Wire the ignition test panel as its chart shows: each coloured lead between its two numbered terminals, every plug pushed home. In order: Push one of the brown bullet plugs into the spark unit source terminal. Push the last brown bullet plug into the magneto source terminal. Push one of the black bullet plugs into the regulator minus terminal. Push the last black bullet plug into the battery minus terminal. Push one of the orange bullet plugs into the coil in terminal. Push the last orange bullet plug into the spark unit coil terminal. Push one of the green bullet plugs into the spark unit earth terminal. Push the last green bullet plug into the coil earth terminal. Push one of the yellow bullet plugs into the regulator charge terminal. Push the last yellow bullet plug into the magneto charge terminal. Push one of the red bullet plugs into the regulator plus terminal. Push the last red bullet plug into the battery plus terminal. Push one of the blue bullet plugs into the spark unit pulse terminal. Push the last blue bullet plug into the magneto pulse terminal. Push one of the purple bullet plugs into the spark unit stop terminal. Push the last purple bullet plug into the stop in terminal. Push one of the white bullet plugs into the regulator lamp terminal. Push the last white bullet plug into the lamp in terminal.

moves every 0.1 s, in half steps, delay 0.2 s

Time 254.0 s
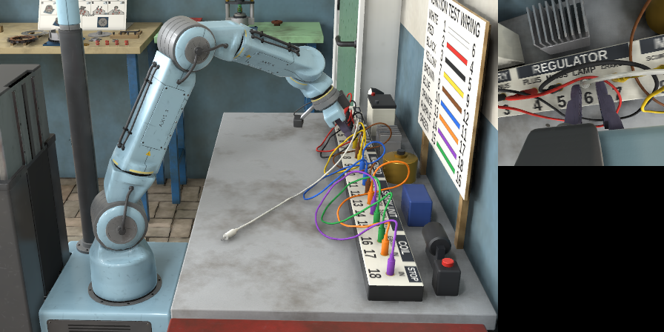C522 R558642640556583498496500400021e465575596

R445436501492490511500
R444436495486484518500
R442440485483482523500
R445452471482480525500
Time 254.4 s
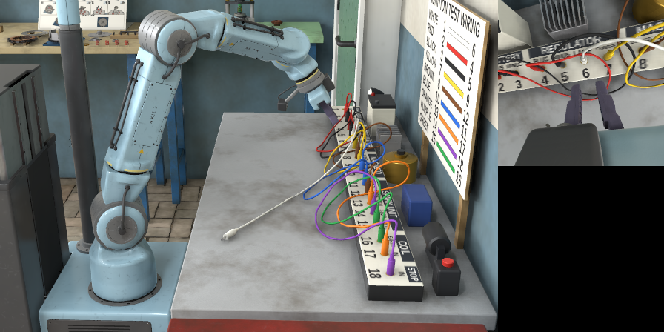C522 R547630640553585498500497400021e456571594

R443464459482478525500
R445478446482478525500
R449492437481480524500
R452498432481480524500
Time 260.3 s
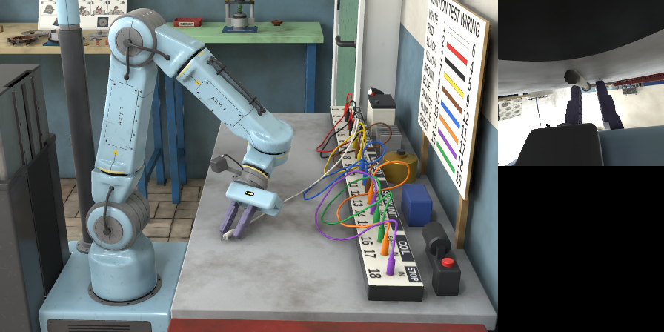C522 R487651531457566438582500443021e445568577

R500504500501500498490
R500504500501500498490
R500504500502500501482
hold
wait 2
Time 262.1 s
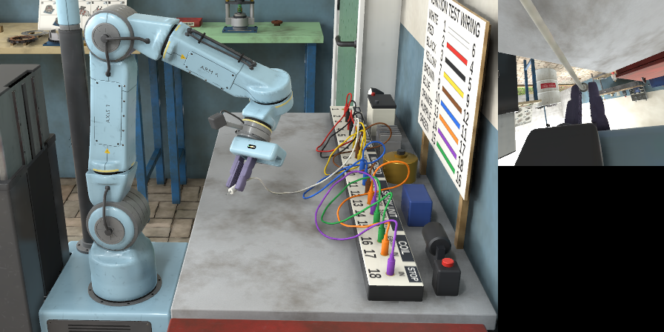C522 R491632545464577447578494438011e432566581

R530488606513510480500
R529488608514510478500
R530490606514512478500
R530488606514512478500
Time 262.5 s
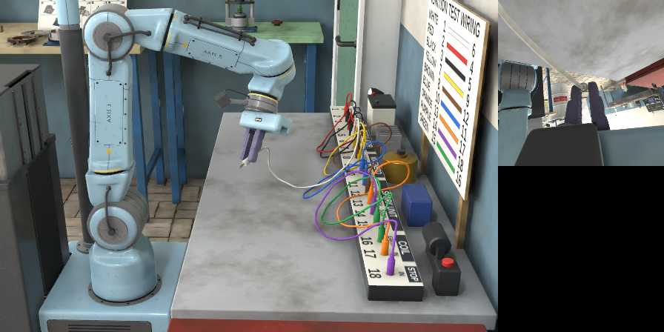C522 R497627568474587458571488431011e431566583

R532488607514512478500
R532488607513510480500
R532490607513510480500
R532490607514512478500
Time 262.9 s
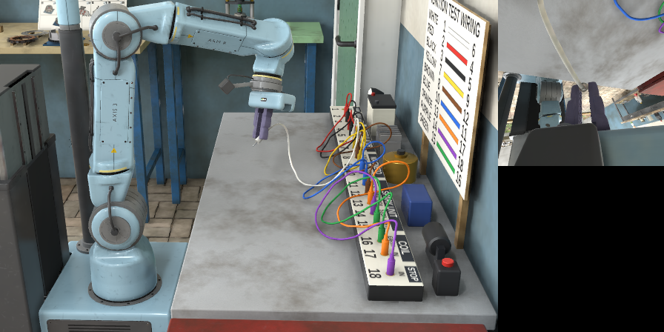C522 R503624591485594468563484424011e433566584

R532488607514512478500
R532488607514510478500
R532488607514510478500
R531488609514512478500
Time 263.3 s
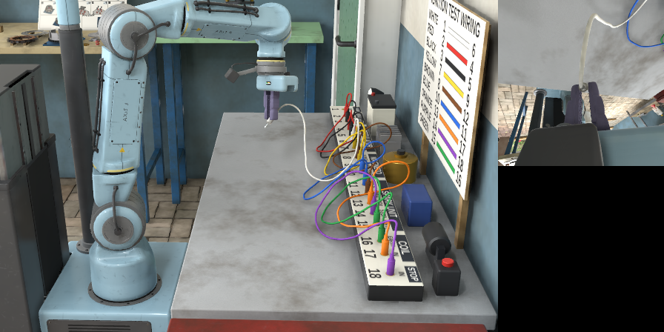C522 R510621615498598478554482417011e439567587

R532490607514512478500
R532488607514510478500
R532488607514510478500
R532488607514510478500
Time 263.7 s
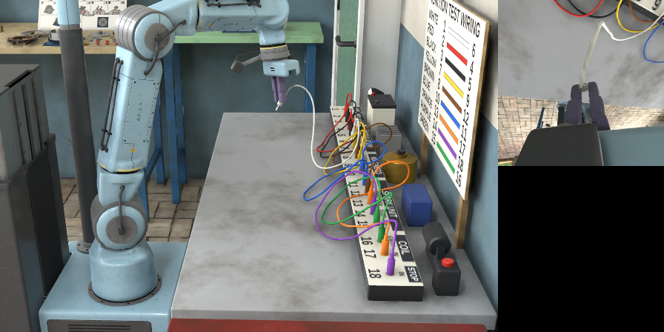C522 R516618638513598487544483412011e447569592

R532488607514510478500
R532488607512512477500
R533488608512512477500
R534490606514510478500
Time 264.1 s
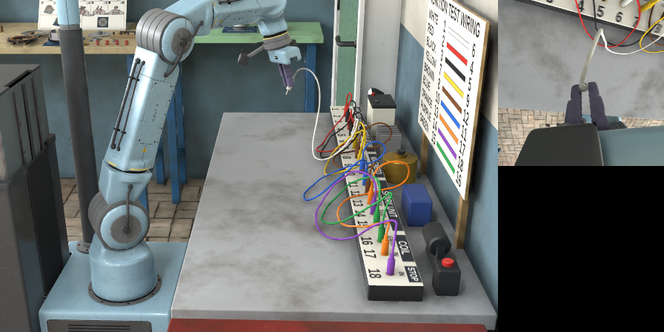C522 R522615661528596495534485407011e456573601

R538492604514510478500
R543494604514510478500
R553506596514510478500
R567522583512512477500e542560570
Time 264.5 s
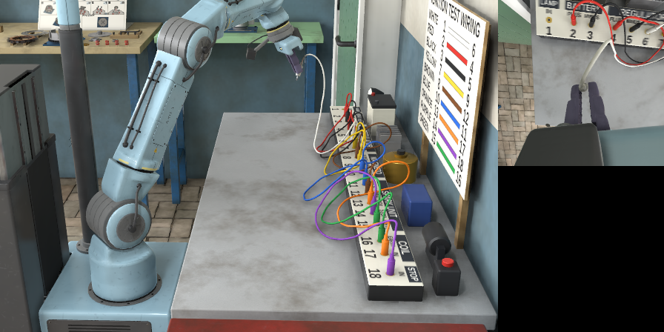C522 R529612684543590501524490404011e464580616

R580538558512512477500
R588554535514510478500
R585562515512508481500
R579566505507504488500
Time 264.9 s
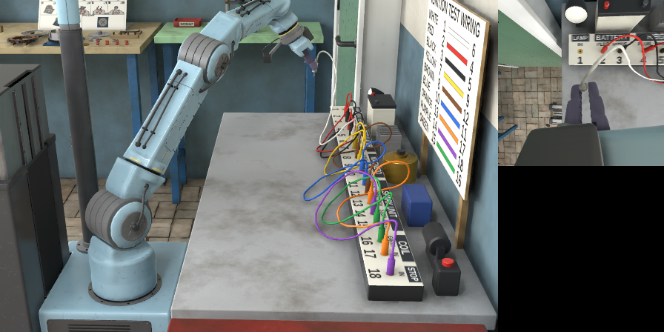C522 R543616702557582505515496401011e473592631

R561562500
R541552499
R523540499
R512524499
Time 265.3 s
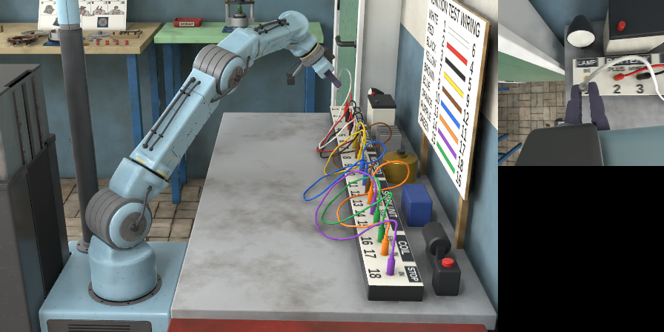C522 R559629705564576507511500401011e480599634

R504512497
R503508499
hold
R500502500
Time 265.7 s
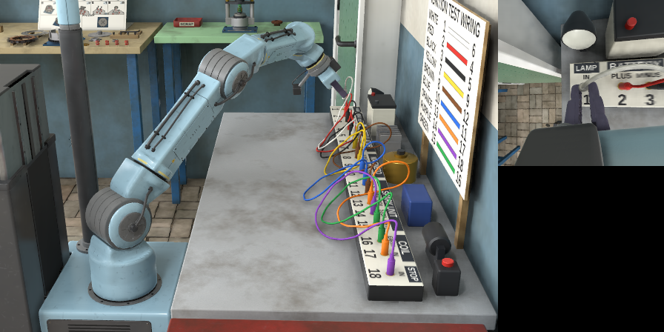C522 R562635705565576507511500401011e483601634

hold
hold
hold
R500508500
R500514500
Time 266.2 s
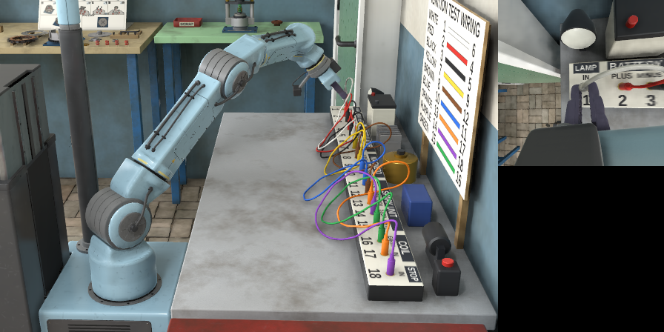C522 R562636704565576507511500401011e483601634

R502516501
R500514500
R500512500
R500510500
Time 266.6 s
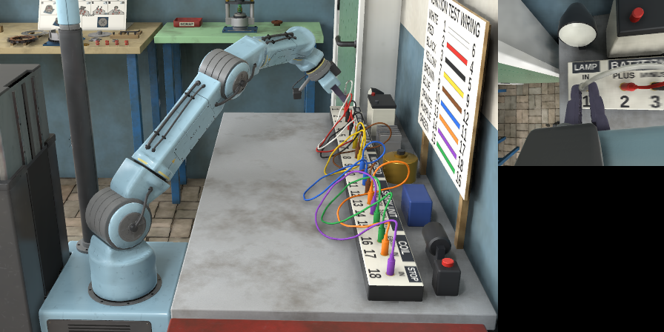C522 R562639705565576507511500401011e483602634

R500512500
R500512500
R500510500
hold
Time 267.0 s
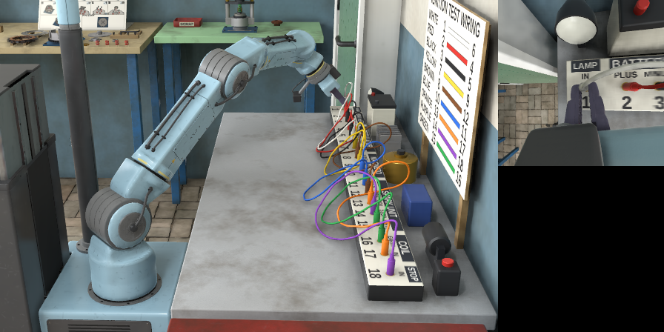C522 R562640704565576507511500401011e483601633

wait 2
R500508500
R500514500
R500522500
R500528500
